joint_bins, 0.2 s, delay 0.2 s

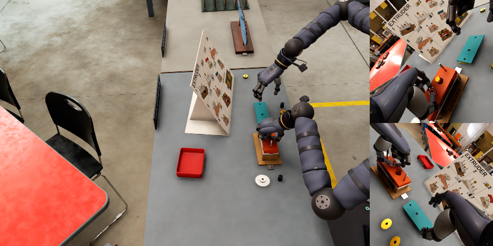R joints 79 63 -94 117 62 -47 29, 502 -197 957, 0 0 -100, 83 56 0, 63, tips 15 8 124, 24 86 126, 7 86 125, -10 40 66, -21 39 59. L joints 43 25 -63 117 21 -89 54, 474 23 919, 0 0 -100, -96 26 0, 7, tips 17 -31 108, 18 -62 109, 7 -45 63, -10 -42 56, -22 -41 51. Torso joints 742. Base. Camera 488 973 1923, 23 -68 -70, -96 -25 -7

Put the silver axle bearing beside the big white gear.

128 128 128 128 128 128 128 169 128 128 128 128 128 128 128 128 128 128 128 128 128 128 128 127 128 127 128 126 129 128 44 128 129 127 128 125 128 128 129 133 128 130 130 128 129 131 128 128 128 128
